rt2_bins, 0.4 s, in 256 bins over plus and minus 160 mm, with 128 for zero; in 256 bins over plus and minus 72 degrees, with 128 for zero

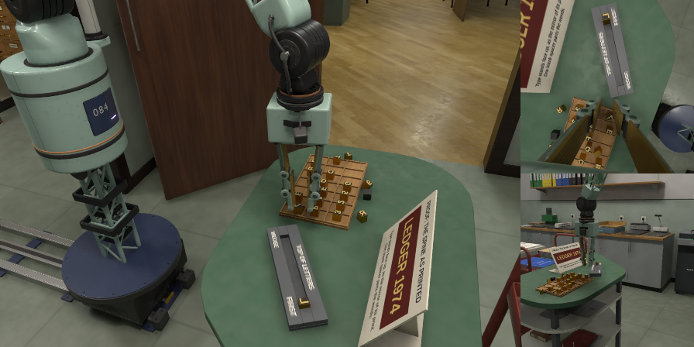R 848 -190 91, 2 -1 -100, -99 -16 -1, 30. Camera 1049 -858 647, -33 75 -57, 93 37 -6

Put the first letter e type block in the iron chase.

0 107 192 115 128 128 114 212
